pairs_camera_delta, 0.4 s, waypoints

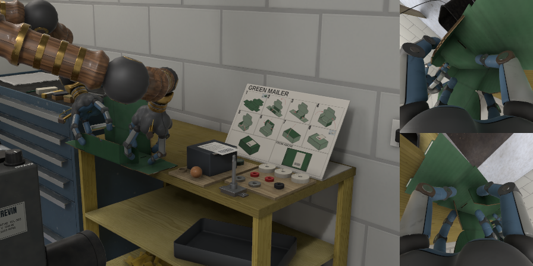R -189 64 1773, -29 80 53, -65 -57 51, 72, tips 0 -45 178, 47 -1 176, 0 47 179, -48 -1 177. L -352 7 1941, 52 79 -33, -47 58 66, 73, tips 0 42 179, 88 5 180, 0 -50 179, -62 -1 178. Base. Camera 573, 0 -96 -27

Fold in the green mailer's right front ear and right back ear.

R: position x=+1 y=+1 z=-2 rotation rx=+0.3 ry=-0.2 rz=+0.4 grip=-14 thumb thumb_x=+0 thumb_y=-1 thumb_z=+0 index index_x=+5 index_y=+1 index_z=+2 middle middle_x=+0 middle_y=-16 middle_z=+0 ring ring_x=-4 ring_y=+1 ring_z=+2 | L: position x=+0 y=+4 z=+1 rotation rx=-0.4 ry=+0.0 rz=-0.2 grip=+13 thumb thumb_x=+0 thumb_y=+12 thumb_z=+3 index index_x=-6 index_y=+0 index_z=+1 middle middle_x=+0 middle_y=+0 middle_z=+0 ring ring_x=+6 ring_y=-3 ring_z=-1 | base forward=+0 left=+0 turn_left=+0.0
